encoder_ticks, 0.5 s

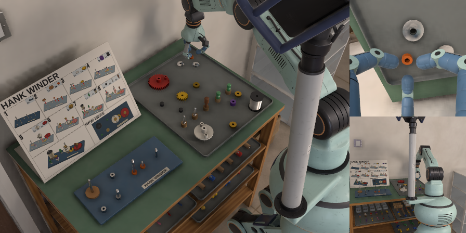R joints 9 53 60 2 58 -59, 623 -98 34, 0 0 -100, 64 77 0, 28, tips 0 -22 133, 19 11 132, -19 11 133. Torso joints 252. Base. Camera -310 821 1162, 49 -43 -76, -66 -75 0
2146,2655,2730,2065,2709,1373,28,0,-22,133,19,11,132,-19,11,133,252,0,0,2048

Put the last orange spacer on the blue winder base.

2146,2669,2724,2067,2701,1371,26,0,-21,132,17,10,132,-17,10,132,252,0,0,2048
